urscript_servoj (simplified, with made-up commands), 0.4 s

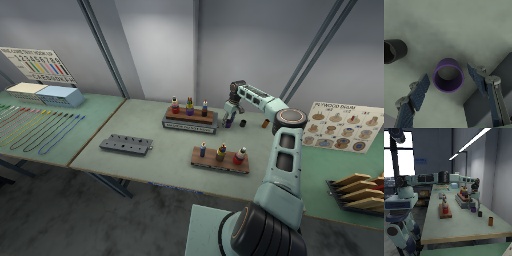R joints 27 84 75 58 -77 81 -20, 684 7 895, 0 -1 -100, -76 65 -1, 81. Torso joints 418. Base. Head 10 48. Camera -2 149 1553, 66 12 -74, 17 -98 0
servoj([0.4680, 1.4608, 1.3087, 1.0122, -1.3419, 1.4108, -0.3572])
rq_move(106)
set_torso([0.418])
set_base([0.000, 0.000, 0.0000])
set_head([0.1756, 0.8354])

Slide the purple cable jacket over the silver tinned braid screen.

servoj([0.4688, 1.4602, 1.3091, 1.0134, -1.3417, 1.4109, -0.3566])
rq_move(172)
set_head([0.1783, 0.8343])
